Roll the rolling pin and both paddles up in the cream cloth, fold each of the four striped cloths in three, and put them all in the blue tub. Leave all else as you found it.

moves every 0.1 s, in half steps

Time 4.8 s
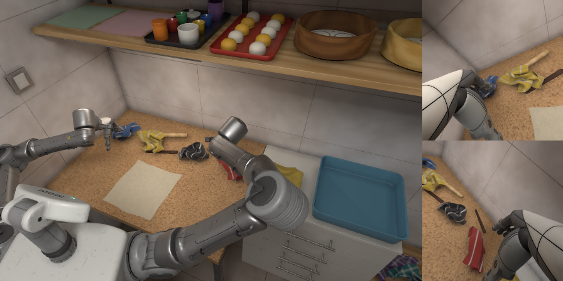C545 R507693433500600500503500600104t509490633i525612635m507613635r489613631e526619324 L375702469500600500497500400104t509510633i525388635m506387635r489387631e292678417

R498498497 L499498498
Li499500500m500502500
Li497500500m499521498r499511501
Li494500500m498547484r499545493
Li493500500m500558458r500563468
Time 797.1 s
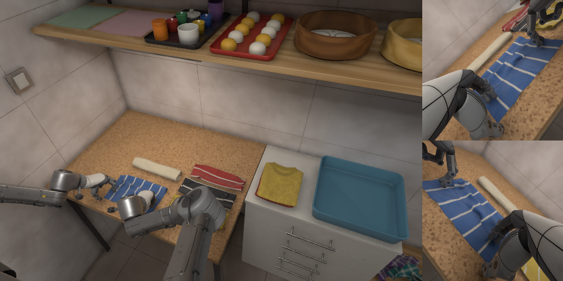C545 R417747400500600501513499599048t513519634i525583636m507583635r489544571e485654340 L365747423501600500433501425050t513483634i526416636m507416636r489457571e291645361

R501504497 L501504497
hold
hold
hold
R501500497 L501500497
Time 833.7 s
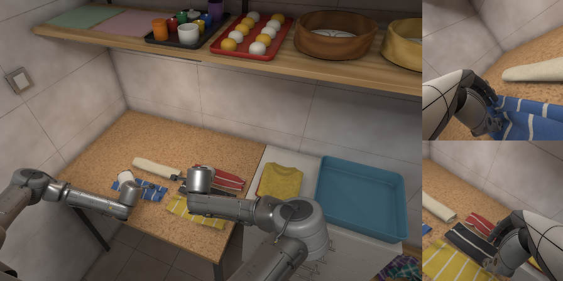C545 R479709401485599505532501595032t515526634i525575635m506574635r489543571e539632314 L392745435482593532547537419033t515474634i526425635m507425635r489457572e334671380

L483498510
L482498508
L482498508e495490503
L481498506
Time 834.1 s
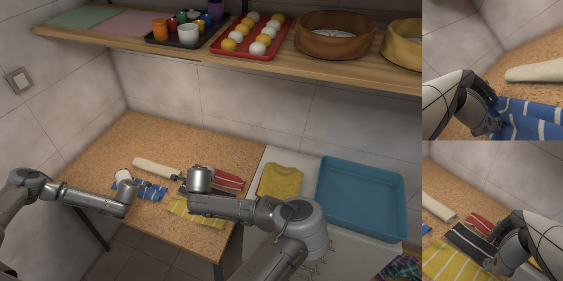C545 R479709401485599505532501595032t515526634i525575635m506574635r489543571e539632314 L388745437482593532547537419033t515474634i526425635m507425635r489457572e332670379

L483496507
L485496506
L487496505
L489498501
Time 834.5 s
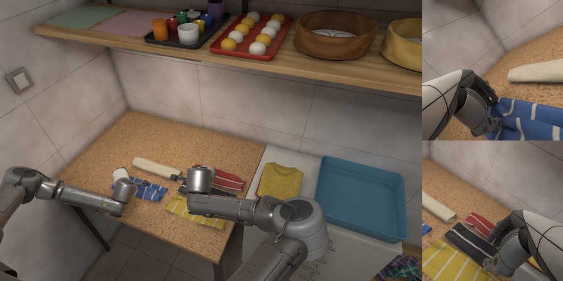C545 R479709401485599505532501595032t515526634i525575635m506574635r489543571e539632314 L385745438482593532547537419033t515474634i526425635m507425635r489457572e329668379

hold
hold
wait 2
R503492501502500499500
R505486504
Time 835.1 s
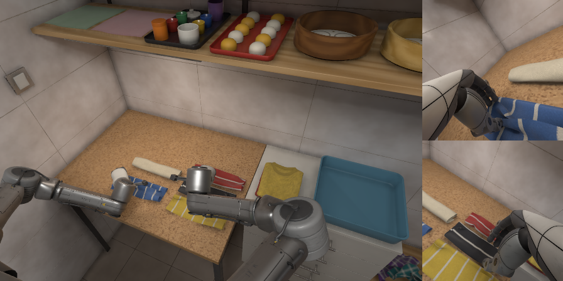C545 R479709401485599505532500595032t515526634i525575635m506574635r489543571e539631314 L384745439482593532547537419033t515474634i526425635m507425635r489457572e329668379

R507478508503500498500 L499498498
R506474510505500497500
R507470512505500497500 L497496499
R508470514506500499500 L497496499
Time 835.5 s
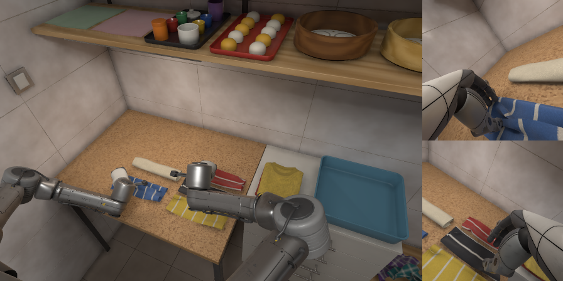C545 R480705403487599507532497595032t515526634i525575635m506574635r489543571e539629314 L384745439482593532547537419033t515474634i526425635m507425635r489457572e329668379

R508472514506500499500 L497496502
R507474512505500497500 L495498503503500501500
R506474510503500498500 L494496501
R505476509504500500500e499484503 L494496501
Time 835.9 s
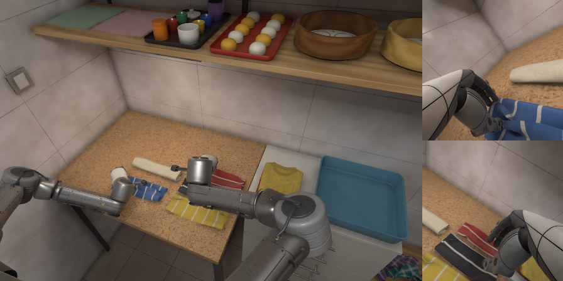C545 R481700407488599511532494594032t515526634i525575635m506574635r489543571e539627314 L383745440481593533546537420033t515474634i526425635m507425635r489457572e328668379

R507478508504500500500e497488502 L492496502500502500500
R506482506503500498500 L491496505
R505486504 L491496505
R502486503502500499500 L493494504
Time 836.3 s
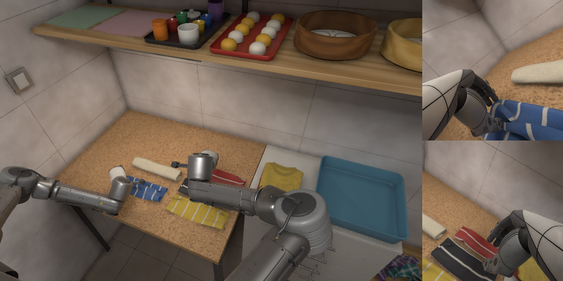C545 R483696409489599513532491594032t515526634i525575635m506574635r489543571e539625314 L381744441482593533546537419033t515474634i526425635m507425635r489457572e327668379

R503490501 L492496502e504492502
R502492499503500501500 L491496505
R502496499 L489494509
L487496510
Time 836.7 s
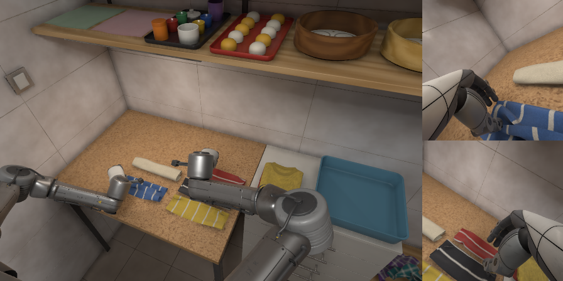C545 R483694410489598514532490594032t515526634i525575635m506574635r489543571e539624314 L379744442482593533546537419033t515474634i526425635m507425635r489457572e326666379

L485494513
L483494514
L484492516
L487492517
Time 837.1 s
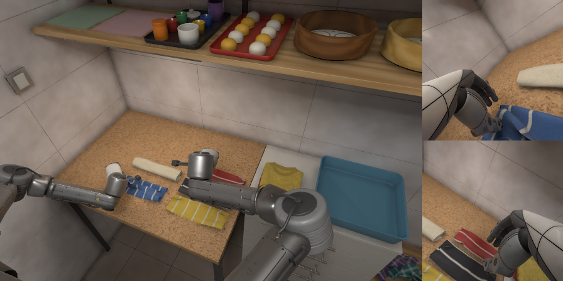C545 R483694410489598514532490594032t515526634i525575635m506574635r489543571e539624314 L376743446482593533546537419033t515474634i526425635m507425635r489457572e324665379

L492490518
L493490520
L496490521
L496488518
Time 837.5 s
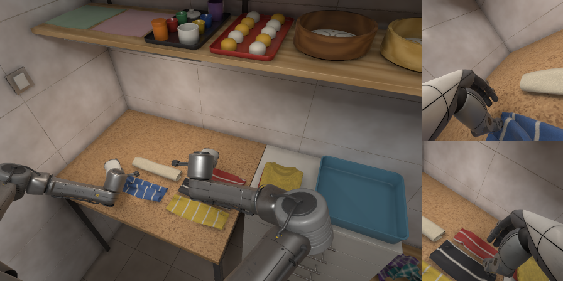C545 R483694410489598514532490594032t515526634i525575635m506574635r489543571e539624314 L374742451482593533546537419033t515474634i526425635m507425635r489457572e324663379

L497484515
L497480515
L499480510e504486507
L498480504500502500500
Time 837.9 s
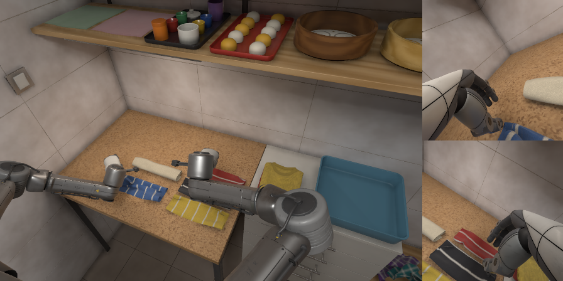C545 R483694410489598514532490594032t515526634i525575635m506574635r489543571e539624314 L373739454482593533546537419033t515474634i526425635m507425635r489457572e324661380

L496480500498506501500
L493480499497510499500
L493480499495512498500
L493482499495516498500
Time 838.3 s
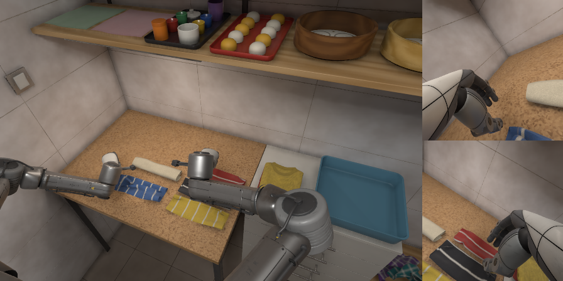C545 R483694410489598514532490594032t515526634i525575635m506574635r489543571e539624314 L372736454484594531541535416033t515474634i526425635m507425635r489457572e320657380

L494480501493520499500
L493482499492524498500
L495480498490528499500
L492482498489532497500e466462489
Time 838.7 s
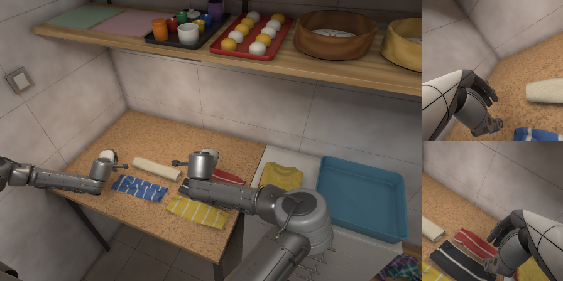C545 R483694410489598514532490594032t515526634i525575635m506574635r489543571e539624314 L371733455489595529529531409033t515474634i526425635m507425635r489457572e313651378

L493482499489534497500e469458490
L493482499486536496500
L496482498486536496500
L496482498489534497500
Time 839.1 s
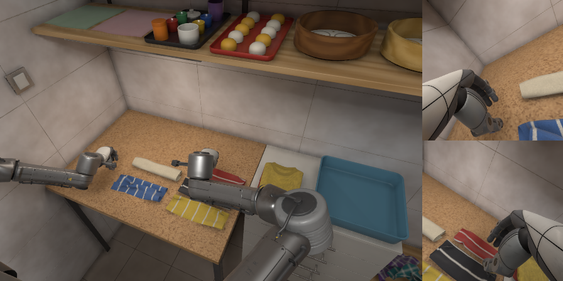C545 R483694410489598514532490594032t515526634i525575635m506574635r489543571e539624314 L370729455497598521503521402033t515474634i526425635m507425635r489457572e307643375

L496486498492528498500
L496490498492522498500
L498494497495512498500
hold
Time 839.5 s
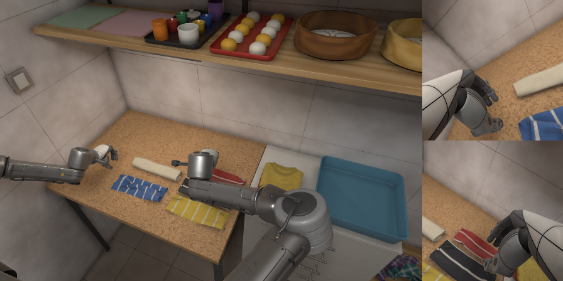C545 R483694410489598514532490594032t515526634i525575635m506574635r489543571e539624314 L369728455501599515487516402033t515474634i526425635m507425635r489457572e303639374

hold
L502496499500500500500
hold
hold
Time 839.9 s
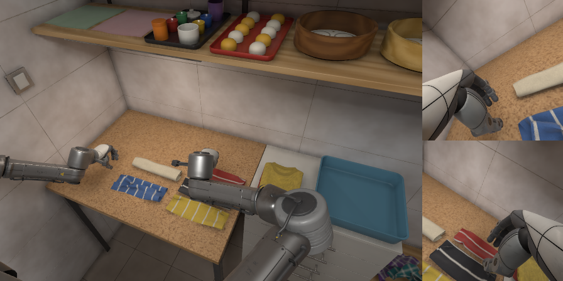C545 R483694410489598514532490594032t515526634i525575635m506574635r489543571e539624314 L370728455502599515487515402033t515474634i526425635m507425635r489457572e304638374

L504500491502496499500
L509500483504490500500
L514502476507484501500
L516506472509478500500
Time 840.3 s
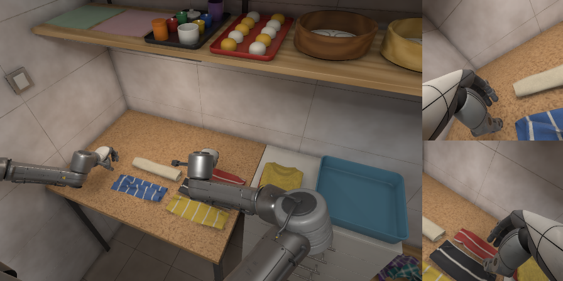C545 R483694410489598514532490594032t515526634i525575635m506574635r489543571e539624314 L371728452501598518493518402033t515474634i526425635m507425635r489457572e304640374

L521510468509474500500
L522512467510472501500e529530515
L524514466510472501500e535536517
L525514467510472501500
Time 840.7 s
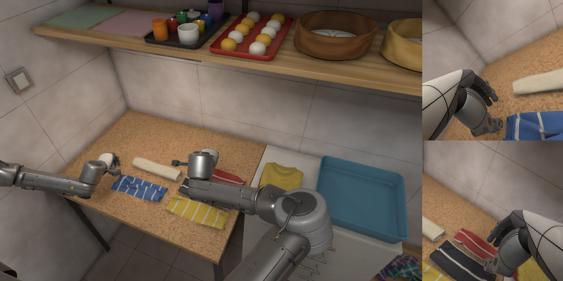C545 R483694410489598514532490594032t515526634i525575635m506574635r489543571e539624314 L376731446497597525515525404033t515474634i526425635m507425635r489457572e308646376

L524516466511472503500
L527514466511470503500
L530516464509468504500
L532520463510466506500
